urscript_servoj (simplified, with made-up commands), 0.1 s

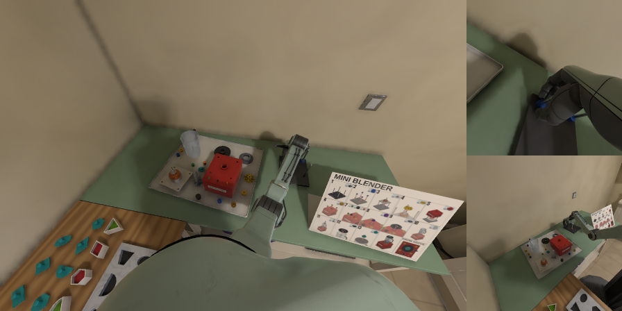R joints 60 38 68 6 -71 -10, 487 -610 43, -1 2 -100, 65 -76 -2, 27, tips 20 33 149, 31 79 150, 8 79 150, -14 48 77. Torso joints 646. Base. Head -29 49. Camera 98 -37 773, 57 -31 -76, -48 -88 0
servoj([1.0386, 0.6709, 1.1857, 0.1131, -1.2447, -0.1797])
rq_move(196)
set_thumb([0.020, 0.033, 0.149])
set_index([0.031, 0.079, 0.150])
set_middle([0.008, 0.079, 0.150])
set_ring([-0.014, 0.048, 0.077])
set_torso([0.646])
set_base([0.000, 0.000, 0.0000])
set_head([-0.4991, 0.8607])

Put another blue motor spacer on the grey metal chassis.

servoj([1.0393, 0.6740, 1.1995, 0.1146, -1.2603, -0.1779])
rq_move(195)
set_ring([-0.014, 0.048, 0.079])
set_base([0.000, 0.000, 0.0004])
